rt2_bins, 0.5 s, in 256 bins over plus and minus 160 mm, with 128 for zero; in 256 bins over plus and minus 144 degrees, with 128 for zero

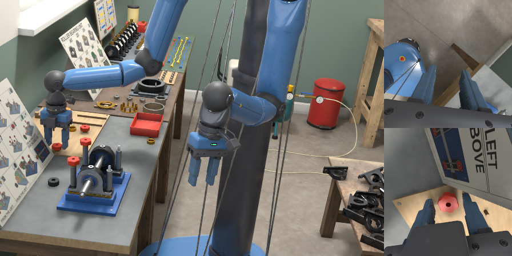R 463 -362 27, 0 0 -100, 58 -82 -1, 49. L 419 277 179, 13 2 -99, 94 -32 12, 40. Base. Camera 1267 1032 832, -66 -63 -41, -72 69 9

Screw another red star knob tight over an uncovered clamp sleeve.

0 128 128 124 128 128 128 231 128 128 128 128 128 128 145 128 128 128
